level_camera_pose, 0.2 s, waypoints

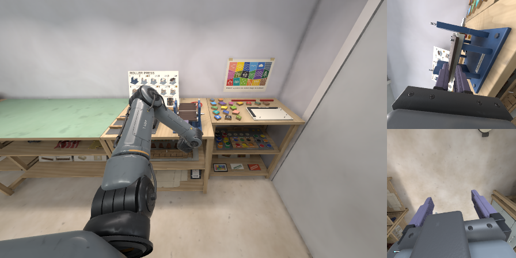R 298 344 -384, 0 100 0, 12 0 -99, 94. L -47 488 722, -1 1 100, 0 100 -1, 18. Base. Head 83 36. Camera 603, 0 59 80, 100 0 0
R575586154500600500512500401094 L488622430499501600500600499018 B500500500 E500500

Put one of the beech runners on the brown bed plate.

L488622429499501600500600499018
